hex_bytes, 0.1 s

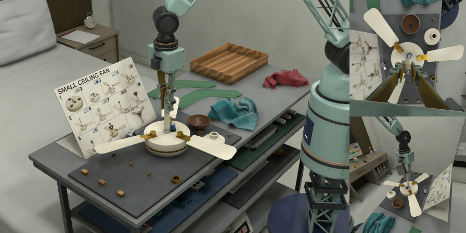R -30 876 1566, 0 100 0, 65 0 -76, 21. Base. Camera 1885, 0 51 86, 100 0 0

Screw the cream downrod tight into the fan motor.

8008008008007FF987D28800800800
